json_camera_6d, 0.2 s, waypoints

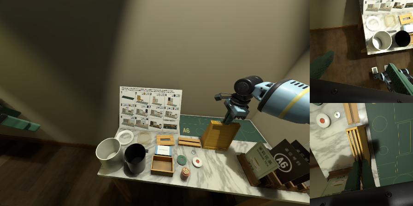R 368 94 564, 0 78 62, 12 -62 78, 6. L -388 50 323, 19 48 85, 89 27 -36, 110. Base. Camera 631, 0 -79 -62
{"right": {"position": [0.368, 0.094, 0.564], "rotation": [-0.993, -0.071, 0.093, 0.117, -0.616, 0.779], "gripper": 0.006}, "left": {"position": [-0.388, 0.050, 0.323], "rotation": [0.407, -0.831, 0.380, 0.893, 0.274, -0.358], "gripper": 0.110}, "base": [0.000, 0.000, 0.000]}

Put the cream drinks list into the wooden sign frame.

{"right": {"position": [0.368, 0.094, 0.564], "rotation": [-0.993, -0.071, 0.093, 0.117, -0.616, 0.779], "gripper": 0.013}, "left": {"position": [-0.388, 0.050, 0.323], "rotation": [0.407, -0.831, 0.380, 0.893, 0.274, -0.358], "gripper": 0.110}, "base": [0.000, 0.000, 0.000]}
